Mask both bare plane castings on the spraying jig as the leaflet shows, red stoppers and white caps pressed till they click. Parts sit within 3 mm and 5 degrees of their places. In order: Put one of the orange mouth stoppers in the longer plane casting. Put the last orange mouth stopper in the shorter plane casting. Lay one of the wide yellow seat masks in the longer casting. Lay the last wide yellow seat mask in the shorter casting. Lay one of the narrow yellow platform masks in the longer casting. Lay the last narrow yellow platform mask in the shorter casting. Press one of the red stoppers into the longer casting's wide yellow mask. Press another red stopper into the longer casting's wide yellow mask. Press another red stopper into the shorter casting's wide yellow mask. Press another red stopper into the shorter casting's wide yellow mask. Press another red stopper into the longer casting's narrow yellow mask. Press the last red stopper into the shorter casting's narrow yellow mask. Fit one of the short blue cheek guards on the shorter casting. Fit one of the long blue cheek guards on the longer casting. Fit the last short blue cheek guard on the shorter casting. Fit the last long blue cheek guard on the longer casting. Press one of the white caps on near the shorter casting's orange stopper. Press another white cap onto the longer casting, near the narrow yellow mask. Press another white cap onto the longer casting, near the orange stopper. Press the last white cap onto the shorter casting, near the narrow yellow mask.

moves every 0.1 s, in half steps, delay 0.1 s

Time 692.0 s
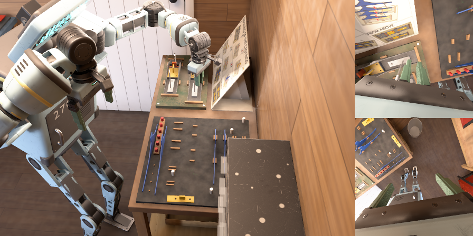C544 R441663420500600500453500412110e383644384 L515751558499600501441500419015e467693616

B521480478
B528473471
B532469467
B533468466
B531470468
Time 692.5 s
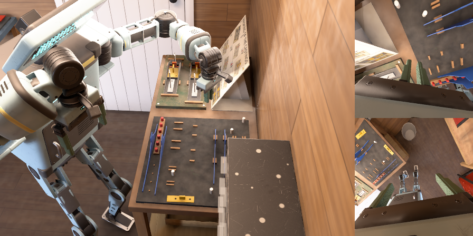C544 R439663396500600500445500417110e378644368 L526751525499600501434500425015e481693593

B527474472
B521480479
B512489488
hold
hold
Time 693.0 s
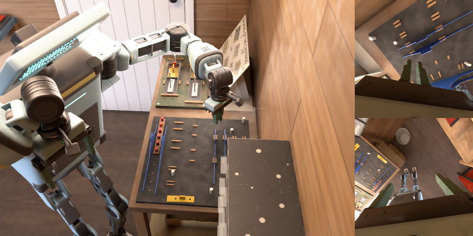C544 R434664375500600501438501421110e371644351 L532751497499600502428500431015e494693565

hold
hold
hold
hold
hold
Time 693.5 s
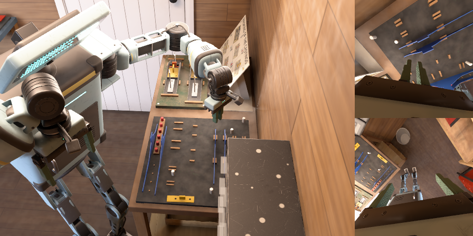C544 R434663377500600500438500421110e371644351 L531751499499600501428500431015e494693566

hold
L500488500500500500504
L500472498
L497446494500506500500
L495428493500512500500
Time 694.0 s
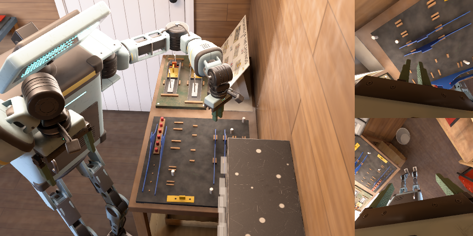C544 R434663377500600500438500421110e371644351 L531747499499600501428500431019e494692565

L494420485500522500500
L491426477500532500500
L488438473500536500500
L485450470498538498500
L483462466498536498500
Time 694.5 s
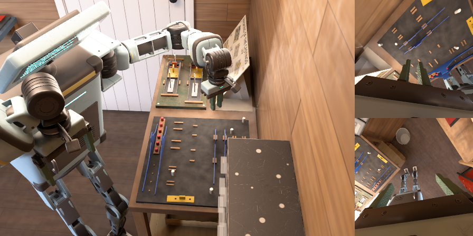C544 R434663377500600500438500421110e371644351 L529728494500600501412500452019e496689562

L480468461498538500500
L481476456500538500500
L479482455500536500500
L477488453498536500500e515492467
L476494451498538500500
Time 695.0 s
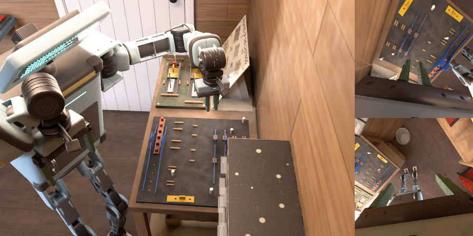C544 R434663377500600500438500421110e371644351 L523721482500600499401500485019e501688554

L476500451498538500500
L476506451498536500500
L476508451498536500500
L476510451498538500500
L477512453498538500500
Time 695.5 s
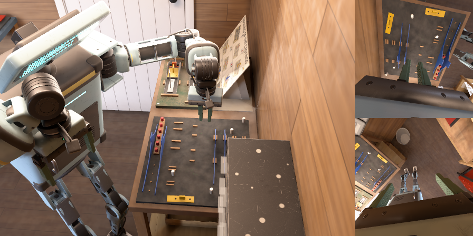C544 R434663377500600500438500421110e371644351 L517722469499600498402500520019e504688544

L477514453498536500500
L479516453498536500500
L479516453498536500500
L477518453498538502500
L477520455498538502500
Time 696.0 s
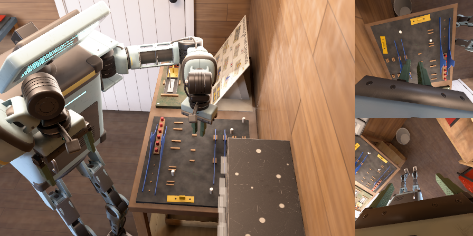C544 R434663377500600500438500421110e371644351 L511726456498600497415500553019e507690533

L477522455498536500500
L479522457498536500500e504504461
L479526457498538500500
L480528459498538500500
L480530461500536502500
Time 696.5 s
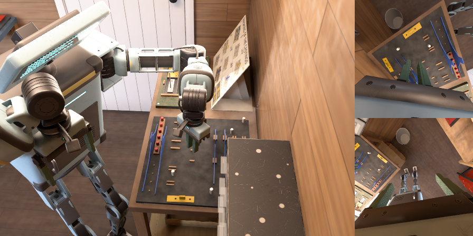C544 R434663377500600500438500421110e371644351 L505732444495600497439500579019e508693523

L480532463500536502500
L482536464498538502500
L483538466498538500500
L485542468498536500500
L483544470498536502500
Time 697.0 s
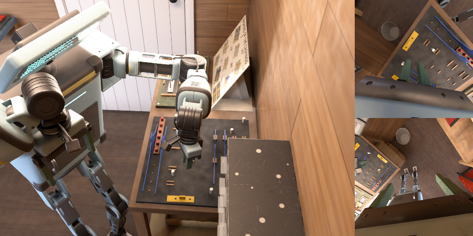C544 R434663377500600500438500421110e371644351 L499742435493600498470500595019e508697513

L486548474500536502500
L488556475500536500500
L489568477500532500500
L491572481498526500500
L494568489498516500500
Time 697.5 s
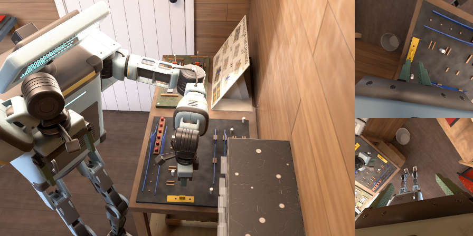C544 R434663377500600500438500421110e371644351 L496757428491600501501499600019e506704505

L497558492500508500500
L497540496500504500500
L500526498
hold
hold
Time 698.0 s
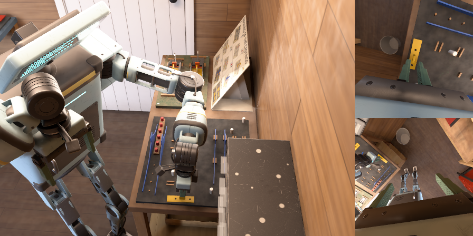C544 R434663377500600500438500421110e371644351 L495769426491600501508500600019e504710503

L498500500
hold
hold
hold
L500510500
L500522500
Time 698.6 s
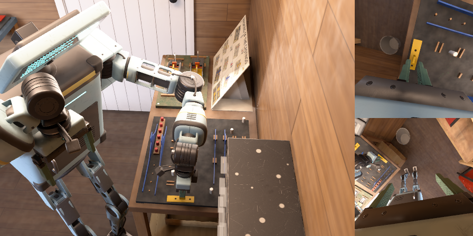C544 R434663377500600500438500421110e371644351 L495769426491600501508500600019e504710503

L500534500
L502538500500498500500
L500534500
L500522500
L500508500
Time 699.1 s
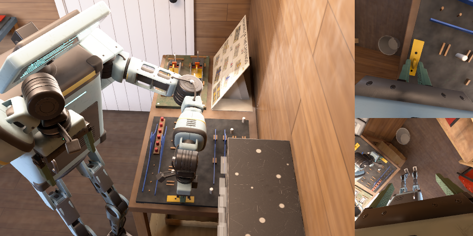C544 R434663377500600500438500421110e371644351 L495778426491600501507500600019e503714502

L500502500
L500500500500500500481
hold
hold
hold
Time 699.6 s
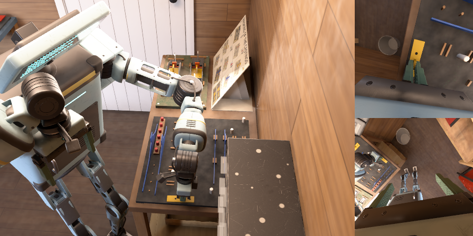C544 R434663377500600500438500421110e371644351 L495778426491600501507500600005e503714502

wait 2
L500488502
L501472510
L504454530500498500500
L504446554500494500500
L508446578500488502500
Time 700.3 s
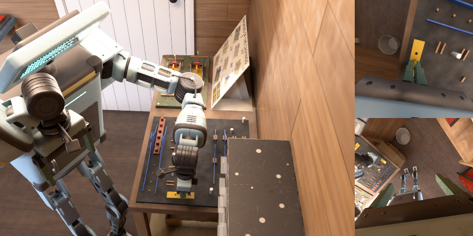C544 R434663377500600500438500421110e371644351 L495773429491600501506500600005e504712506

L508450596500482502500
L509456602502474502500
L510462604502468500500
L510466606500464500500
L510470608500462502500e476466613
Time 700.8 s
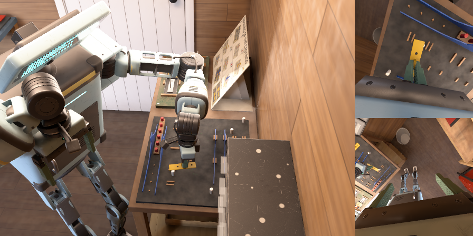C544 R434663377500600500438500421110e371644351 L498760454491600499486500599005e506705531

L510472610502462502500
L510472608500462502500
L510474608500462500500
L510474608502462500500
L510476608502464502500
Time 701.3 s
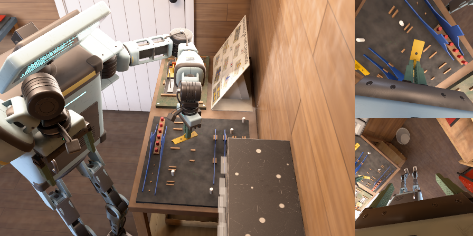C544 R434663377500600500438500421110e371644351 L501752483492600495453500588005e496696562

L512478607500464502500
L512478609500462500500
L510478610500462500500
L510478610500462500500e408464562
L510480610500462500500e409470552
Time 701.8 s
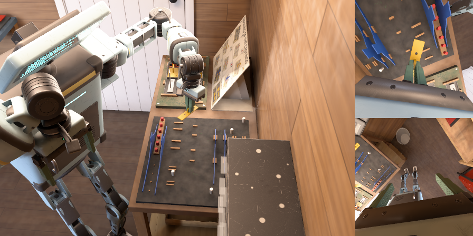C544 R434663377500600500438500421110e371644351 L504746512494600493425500566005e474685585

L512482609502462500500e413476543
L512480609502462500500
L511484612500462502500
L510486610500464500500
L510488610502466500500e438488515
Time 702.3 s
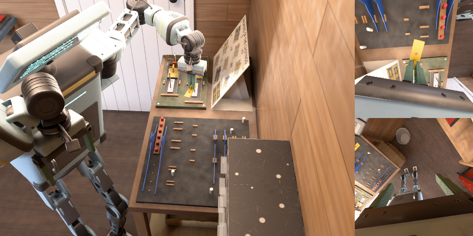C544 R434663377500600500438500421110e371644351 L507740542496600492407499536005e451677597

L510492610502470500500e449494512
L512498605500478500500e461496508
L511504599500486500500e472498504
L508514580502492500500
L507522560502496500500
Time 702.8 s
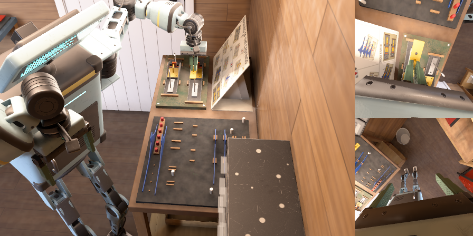C544 R434663377500600500438500421110e371644351 L510739571498600491401499512005e438675599

L503522532
L500520512
L500512502
hold
hold
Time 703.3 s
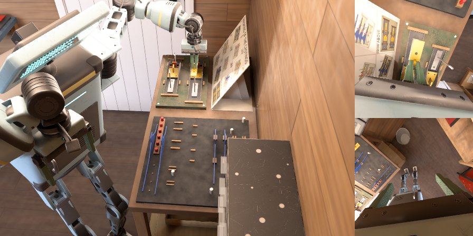C544 R434663377500600500438500421110e371644351 L511744579499600492401499510005e438676600

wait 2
L502502500
L502506498
L502510498
L502510498
L502510500
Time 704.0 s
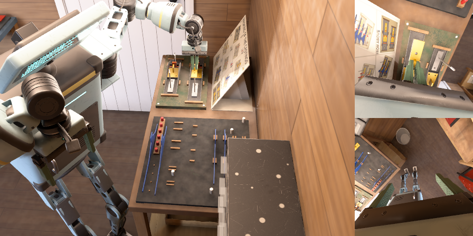C544 R434663377500600500438500421110e371644351 L511746579499600492401499510005e438676600

L500510500
L500508500
L500504500
hold
hold
L500512500
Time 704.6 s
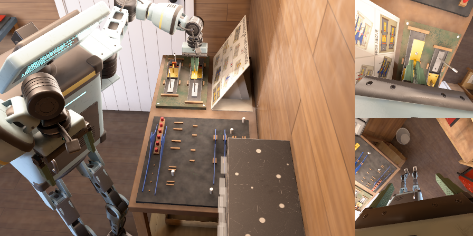C544 R434663377500600500438500421110e371644351 L512747579499600492401499510005e439676599

L500528500
L500546500e506514501
L500560500
L500566500
L500564500
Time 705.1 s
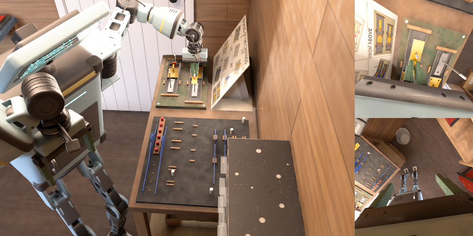C544 R434663377500600500438500421110e371644351 L511757579498600492401499510005e441678599

L500560500
L498556500e516516498
L500542500
L500524500
L500510500
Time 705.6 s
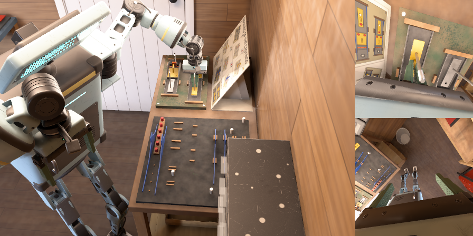C544 R434663377500600500438500421110e371644351 L511772579498600492401499510005e446682599

hold
hold
hold
L500500500500500500510
hold
L500498500
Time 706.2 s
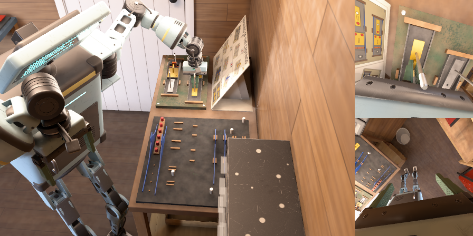C544 R434663377500600500438500421110e371644351 L511773579499600491401499510013e446682599

L500496500
L500486500
L500472500
L500446500
L500420500e472486504
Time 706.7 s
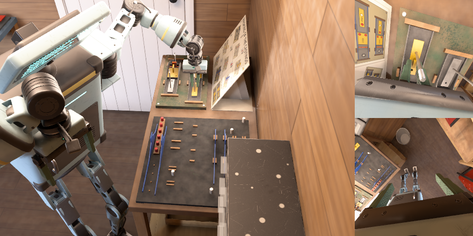C544 R434663377500600500438500421110e371644351 L511770579499600492401499510015e445681599

L500402500500496500500e468486505
L499396496500490500500e474484504
L504404485500484500500e486482500
L510418472500476502500e502486498
L516438455500470502500
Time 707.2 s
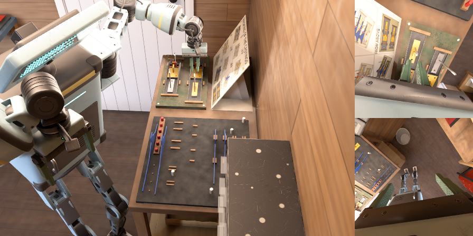C544 R434663377500600500438500421110e370643351 L512745578500600492400500504015e438676600

L518452445500466500504
L517470441500462500500
L517480441498460500500
L518488443498462500500
L518490443500462500500
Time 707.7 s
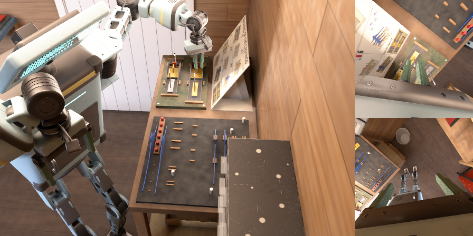C544 R434663377500600500438500421110e371644351 L516733564502600492404500471015e444674598

L518494443500462500500e537508490
L517498441500462500500e539512490
L519500440500462498500e543512488
L520500442500462498500
L517504441500462500500
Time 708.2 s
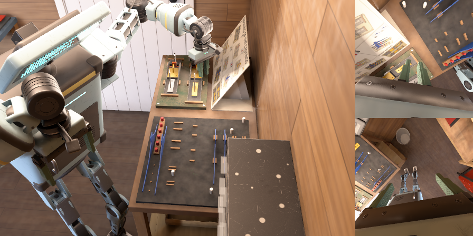C544 R434663377500600500438500421110e371644351 L521732548505600494420500439019e455676595

L518506443500462500500
L517506441498460500500
R500500500 L518504443498460500500
L516506443500462500500
L517506441500462500500
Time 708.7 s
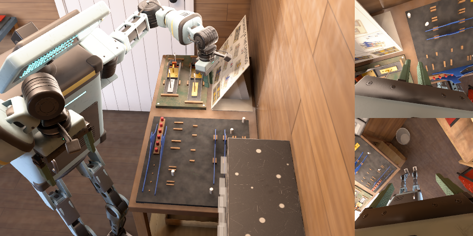C544 R434663377500600500438500421110e371644351 L525733532507600496447500415019e467680590

L518508443500462500500
L518508443500462500500
L516508443500462500500
L516506443500462500500
L518506443500462500500
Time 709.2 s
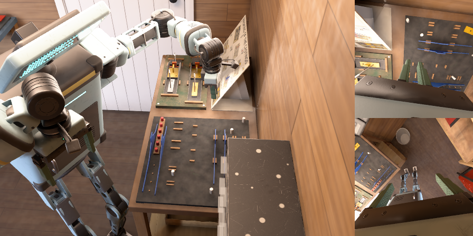C544 R434663377500600500438500421110e371644351 L530735516508600499480500402019e481687580

L518506443500462500500
L515506441500462500500
L515506441500462498500
L518506443500462498500
L518508443500462500500e536514444
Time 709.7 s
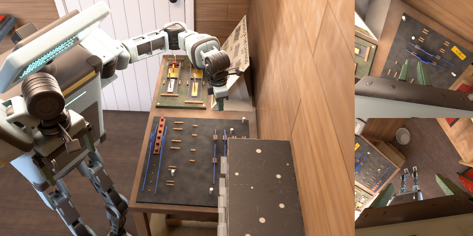C544 R434663377500600500438500421110e371644351 L534737501509600502517500401019e493694566

L516508443500462500500
L516506443500462500500
L516506443500462500500
L515508441500462500500
L515508441500462500500
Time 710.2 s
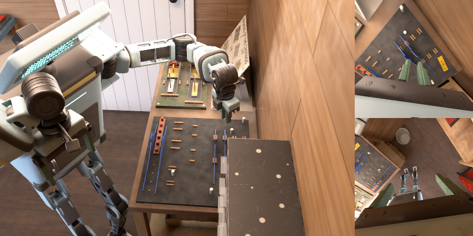C544 R434663377500600500438500421110e371644351 L539739485507600505550501414019e502698550

L518508443500462498500
L518510443500462498500
L516510443500462500500
L515512441500462500500
L517514437500462500500
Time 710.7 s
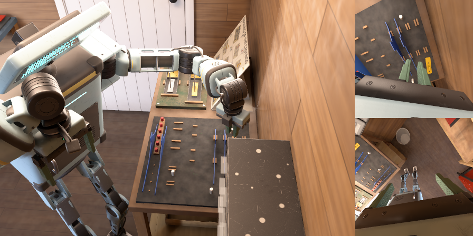C544 R434663377500600500438500421110e371644351 L543741469505600507578500437019e507701533

L519520426500462500500
L524526418500464498500
L525538413500472498500
L522550418500480498500
L515564441500490498500
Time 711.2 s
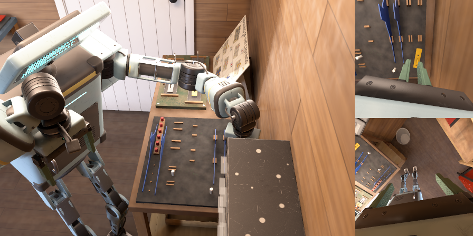C544 R434663377500600500438500421110e371644351 L549748449503600509594501466019e507703509

L511572466
L506570487
L502562498
L500544500
L500528500
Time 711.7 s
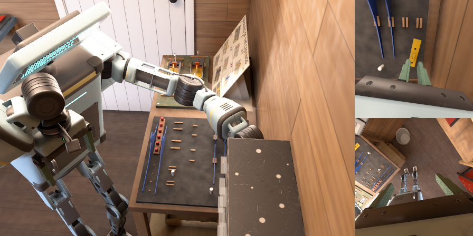C544 R434663377500600500438500421110e371644351 L551765440503600509596500471019e504708497

L502512500
hold
L500500500
hold
hold
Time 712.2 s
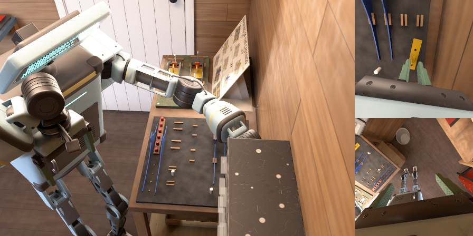C544 R434663377500600500438500421110e371644351 L551769440503600509595500470019e503710496

L500510500
L500524500
L500536500
L500538502
L500532500
